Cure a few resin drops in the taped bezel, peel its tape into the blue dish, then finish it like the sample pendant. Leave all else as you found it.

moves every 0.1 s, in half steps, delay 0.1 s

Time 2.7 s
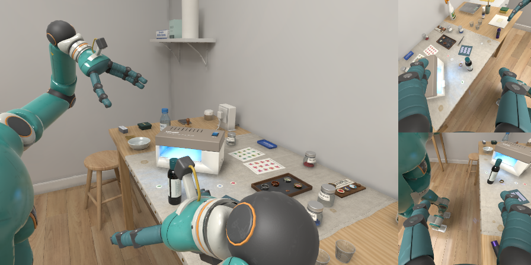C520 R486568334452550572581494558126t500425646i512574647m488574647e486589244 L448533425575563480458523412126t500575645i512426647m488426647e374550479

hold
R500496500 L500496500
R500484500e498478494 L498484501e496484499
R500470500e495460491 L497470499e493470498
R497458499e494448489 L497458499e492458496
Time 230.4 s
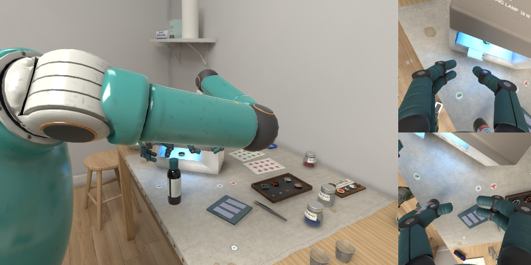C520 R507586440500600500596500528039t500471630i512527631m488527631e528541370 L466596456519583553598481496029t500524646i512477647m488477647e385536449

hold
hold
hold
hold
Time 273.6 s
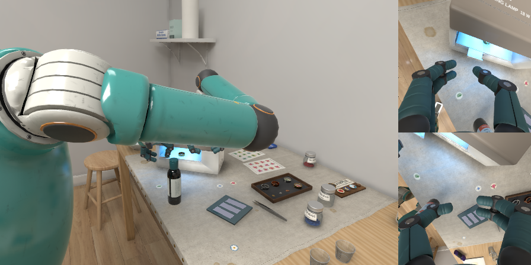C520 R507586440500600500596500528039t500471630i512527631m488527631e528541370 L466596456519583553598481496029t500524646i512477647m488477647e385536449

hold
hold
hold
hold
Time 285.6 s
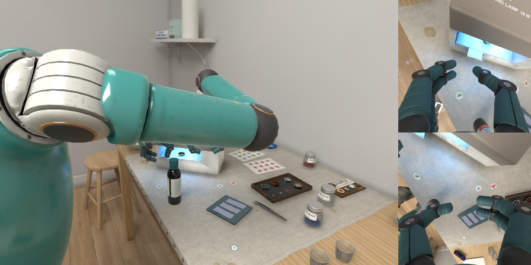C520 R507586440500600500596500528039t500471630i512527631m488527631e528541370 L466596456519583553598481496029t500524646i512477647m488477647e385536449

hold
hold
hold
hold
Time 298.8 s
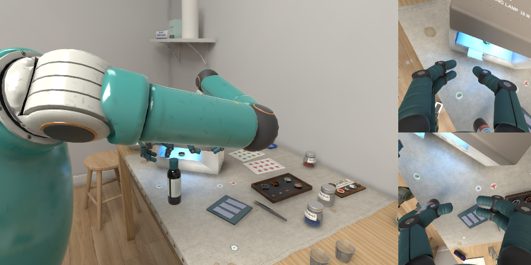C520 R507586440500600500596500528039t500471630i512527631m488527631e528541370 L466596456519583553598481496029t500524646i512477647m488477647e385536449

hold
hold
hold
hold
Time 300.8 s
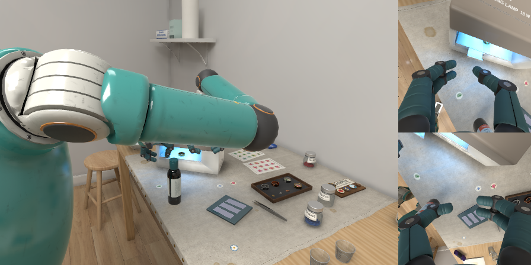C520 R507586440500600500596500528039t500471630i512527631m488527631e528541370 L466596456519583553598481496029t500524646i512477647m488477647e385536449

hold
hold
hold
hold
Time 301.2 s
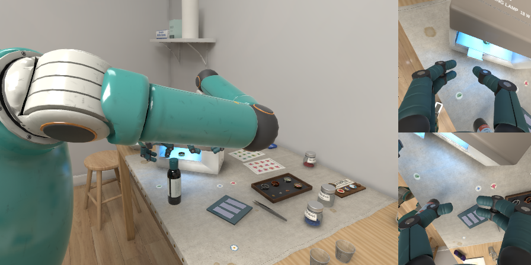C520 R507586440500600500596500528039t500471630i512527631m488527631e528541370 L466596456519583553598481496029t500524646i512477647m488477647e385536449

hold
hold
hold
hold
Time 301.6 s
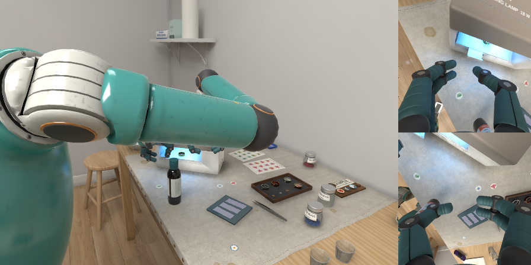C520 R507586440500600500596500528039t500471630i512527631m488527631e528541370 L466596456519583553598481496029t500524646i512477647m488477647e385536449

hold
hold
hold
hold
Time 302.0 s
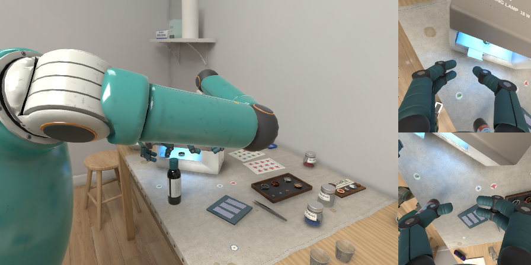C520 R507586440500600500596500528039t500471630i512527631m488527631e528541370 L466596456519583553598481496029t500524646i512477647m488477647e385536449

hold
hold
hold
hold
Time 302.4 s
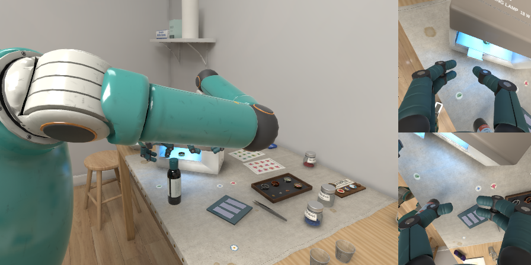C520 R507586440500600500596500528039t500471630i512527631m488527631e528541370 L466596456519583553598481496029t500524646i512477647m488477647e385536449

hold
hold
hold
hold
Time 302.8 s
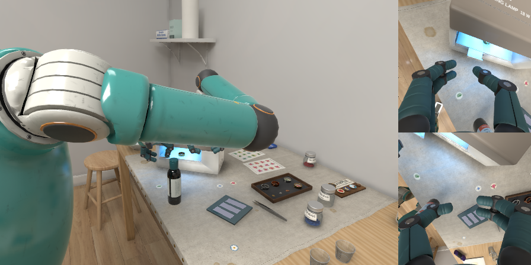C520 R507586440500600500596500528039t500471630i512527631m488527631e528541370 L466596456519583553598481496029t500524646i512477647m488477647e385536449

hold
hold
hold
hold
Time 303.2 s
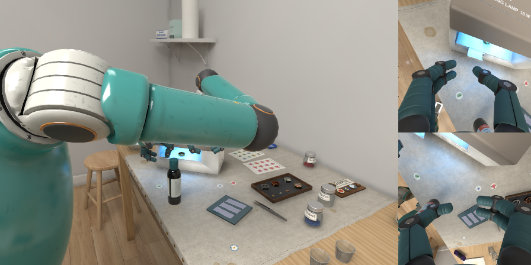C520 R507586440500600500596500528039t500471630i512527631m488527631e528541370 L466596456519583553598481496029t500524646i512477647m488477647e385536449

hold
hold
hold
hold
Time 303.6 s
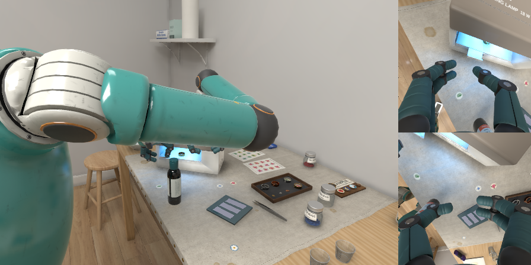C520 R507586440500600500596500528039t500471630i512527631m488527631e528541370 L466596456519583553598481496029t500524646i512477647m488477647e385536449

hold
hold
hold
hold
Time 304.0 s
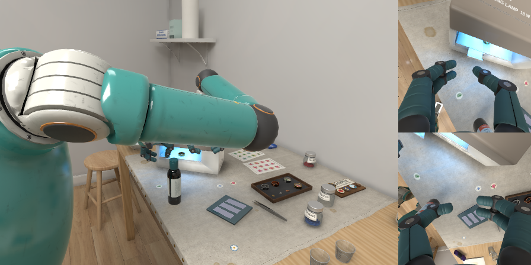C520 R507586440500600500596500528039t500471630i512527631m488527631e528541370 L466596456519583553598481496029t500524646i512477647m488477647e385536449

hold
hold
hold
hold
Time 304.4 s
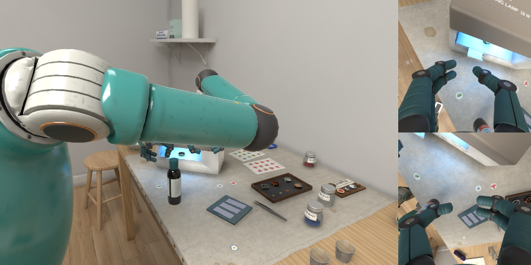C520 R507586440500600500596500528039t500471630i512527631m488527631e528541370 L466596456519583553598481496029t500524646i512477647m488477647e385536449

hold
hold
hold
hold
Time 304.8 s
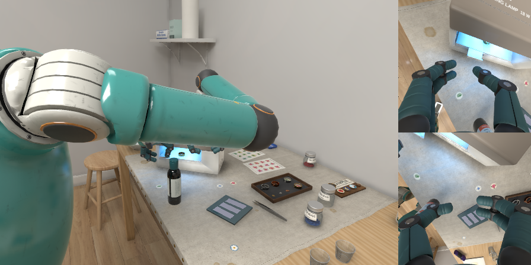C520 R507586440500600500596500528039t500471630i512527631m488527631e528541370 L466596456519583553598481496029t500524646i512477647m488477647e385536449

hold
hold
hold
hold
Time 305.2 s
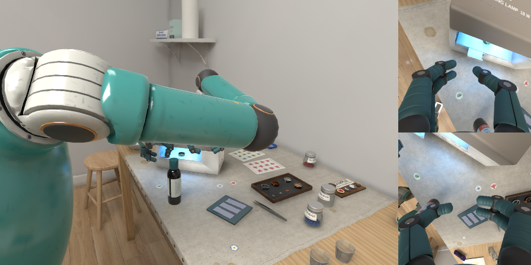C520 R507586440500600500596500528039t500471630i512527631m488527631e528541370 L466596456519583553598481496029t500524646i512477647m488477647e385536449

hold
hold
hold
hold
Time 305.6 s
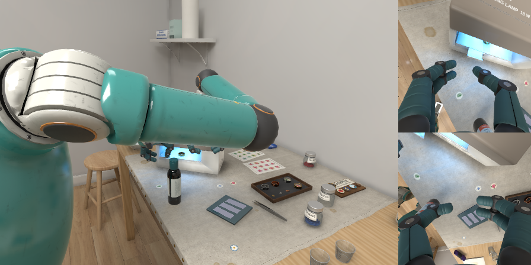C520 R507586440500600500596500528039t500471630i512527631m488527631e528541370 L466596456519583553598481496029t500524646i512477647m488477647e385536449

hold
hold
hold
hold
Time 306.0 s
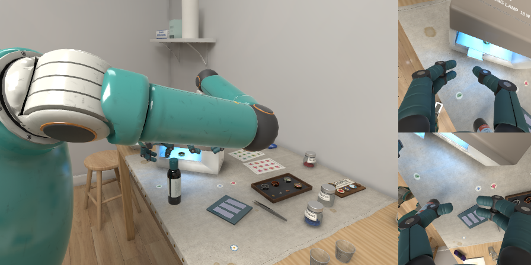C520 R507586440500600500596500528039t500471630i512527631m488527631e528541370 L466596456519583553598481496029t500524646i512477647m488477647e385536449

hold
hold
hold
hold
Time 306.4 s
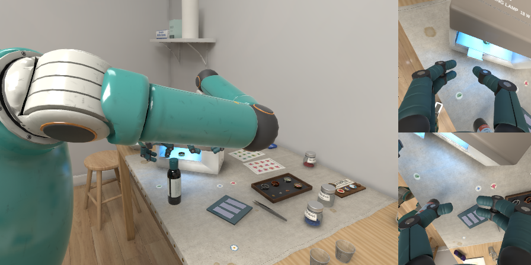C520 R507586440500600500596500528039t500471630i512527631m488527631e528541370 L466596456519583553598481496029t500524646i512477647m488477647e385536449

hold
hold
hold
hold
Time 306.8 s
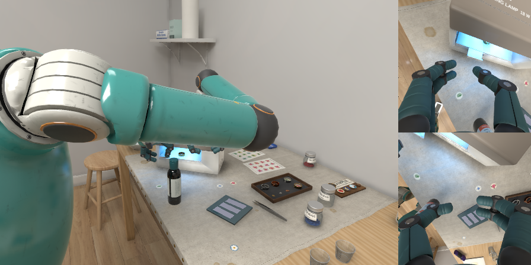C520 R507586440500600500596500528039t500471630i512527631m488527631e528541370 L466596456519583553598481496029t500524646i512477647m488477647e385536449

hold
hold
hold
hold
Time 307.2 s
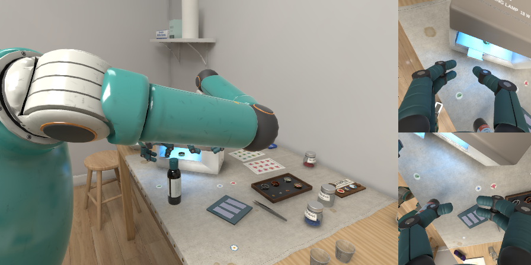C520 R507586440500600500596500528039t500471630i512527631m488527631e528541370 L466596456519583553598481496029t500524646i512477647m488477647e385536449

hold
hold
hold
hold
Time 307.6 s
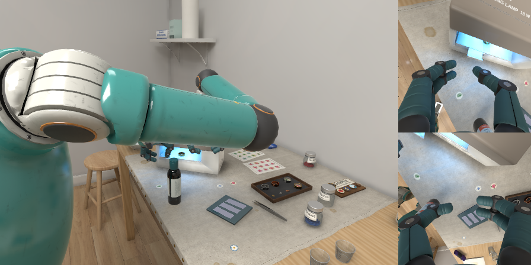C520 R507586440500600500596500528039t500471630i512527631m488527631e528541370 L466596456519583553598481496029t500524646i512477647m488477647e385536449

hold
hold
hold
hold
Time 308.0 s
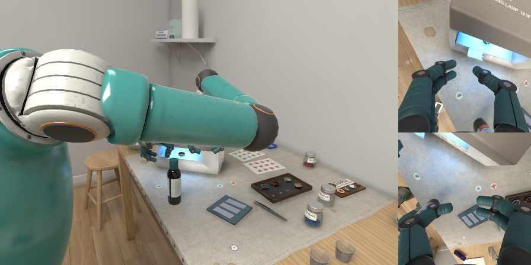C520 R507586440500600500596500528039t500471630i512527631m488527631e528541370 L466596456519583553598481496029t500524646i512477647m488477647e385536449

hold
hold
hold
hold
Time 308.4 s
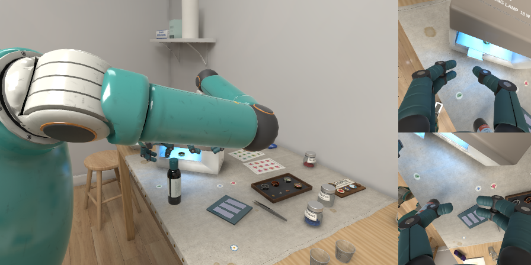C520 R507586440500600500596500528039t500471630i512527631m488527631e528541370 L466596456519583553598481496029t500524646i512477647m488477647e385536449

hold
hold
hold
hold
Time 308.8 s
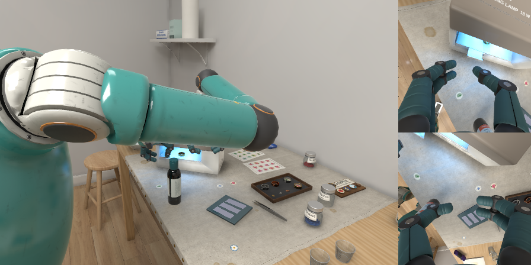C520 R507586440500600500596500528039t500471630i512527631m488527631e528541370 L466596456519583553598481496029t500524646i512477647m488477647e385536449

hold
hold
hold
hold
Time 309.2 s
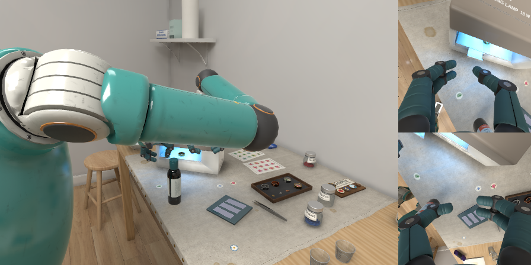C520 R507586440500600500596500528039t500471630i512527631m488527631e528541370 L466596456519583553598481496029t500524646i512477647m488477647e385536449

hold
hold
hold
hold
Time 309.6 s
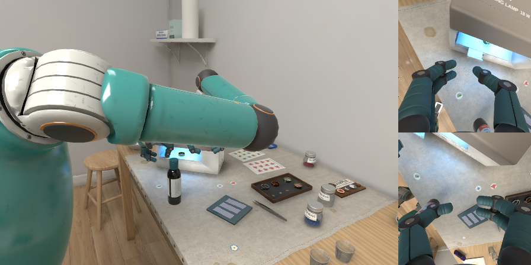C520 R507586440500600500596500528039t500471630i512527631m488527631e528541370 L466596456519583553598481496029t500524646i512477647m488477647e385536449

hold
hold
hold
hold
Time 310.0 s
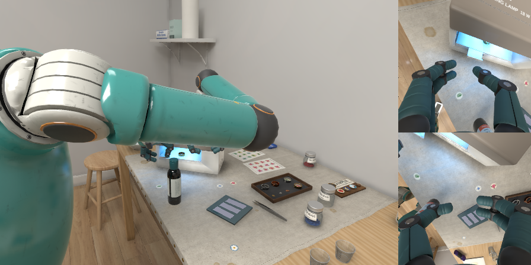C520 R507586440500600500596500528039t500471630i512527631m488527631e528541370 L466596456519583553598481496029t500524646i512477647m488477647e385536449

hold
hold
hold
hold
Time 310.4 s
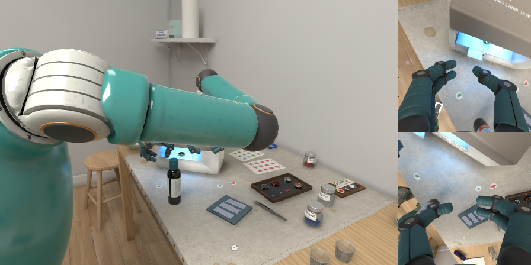C520 R507586440500600500596500528039t500471630i512527631m488527631e528541370 L466596456519583553598481496029t500524646i512477647m488477647e385536449

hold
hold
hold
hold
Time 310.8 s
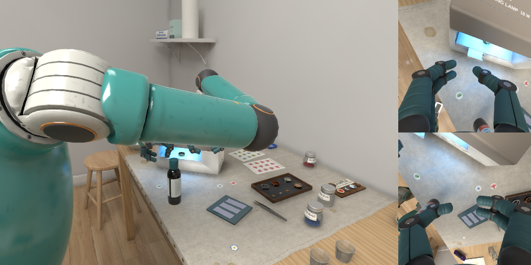C520 R507586440500600500596500528039t500471630i512527631m488527631e528541370 L466596456519583553598481496029t500524646i512477647m488477647e385536449

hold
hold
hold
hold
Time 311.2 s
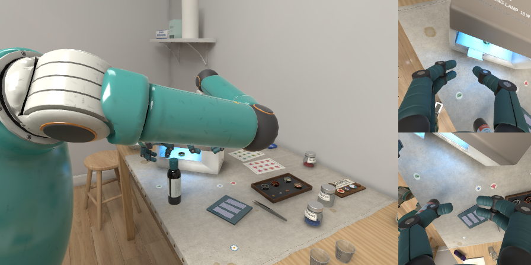C520 R507586440500600500596500528039t500471630i512527631m488527631e528541370 L466596456519583553598481496029t500524646i512477647m488477647e385536449

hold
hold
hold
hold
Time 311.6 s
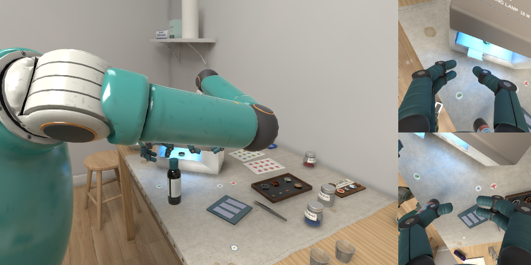C520 R507586440500600500596500528039t500471630i512527631m488527631e528541370 L466596456519583553598481496029t500524646i512477647m488477647e385536449

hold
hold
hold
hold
